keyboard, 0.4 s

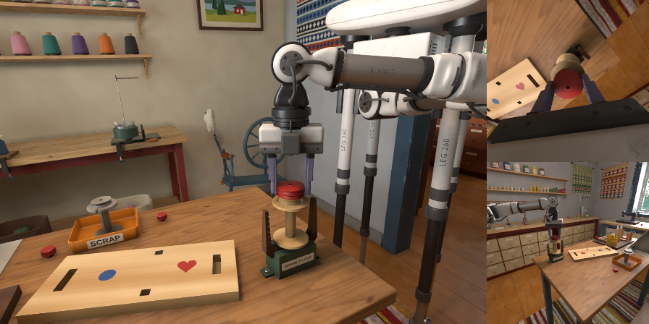R 81 203 469, 0 100 0, 98 0 -18, 52. Base. Camera 385, -2 30 95, 100 5 0

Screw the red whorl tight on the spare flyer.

> e15 x10
